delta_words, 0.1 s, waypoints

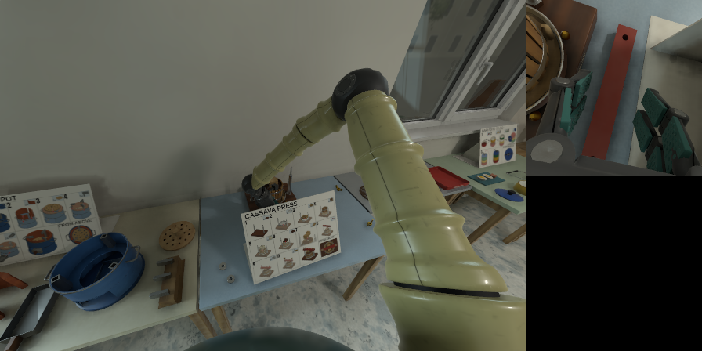R 66 671 606, 49 86 14, 26 1 -96, 64. Base. Camera 779, 0 60 80, 100 0 0

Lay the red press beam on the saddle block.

R right 17 down 31 away 4 ccw 1
